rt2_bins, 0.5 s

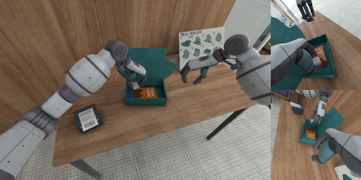R 707 -287 975, 1 0 -100, 32 95 0, 31, tips 21 32 153, 29 83 154, 6 84 155. L 709 22 926, -4 12 -99, -35 93 13, 31, tips 22 -32 153, 30 -84 155, 5 -83 155. Base. Head 2 48. Camera 191 3 1450, 67 3 -74, 4 -100 0

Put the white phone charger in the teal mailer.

0 128 128 128 128 128 128 188 128 128 128 128 128 128 128 128 128 150 126 81 125 126 126 220 128 128 128 128 128 128 128 128 128 128 128 128 128 128
